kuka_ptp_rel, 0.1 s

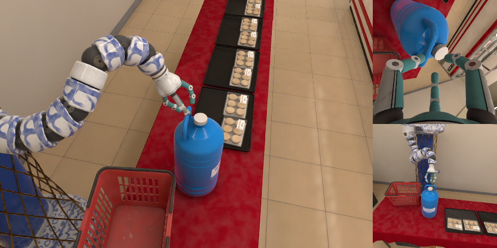R joints -67 12 36 24 41 -38 57, 755 207 461, 55 1 -83, 83 -5 55, 46, tips 0 -31 147, 27 15 147, -27 16 146. Torso joints 784. Camera 910 -528 1194, -14 66 -74, 97 22 2

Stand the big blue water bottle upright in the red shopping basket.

PTP_REL {A1 0.31, A2 -1.05, A3 0.47, A4 0.84, A5 -1.61, A6 0.74, A7 1.83}
GRIP(46.1)
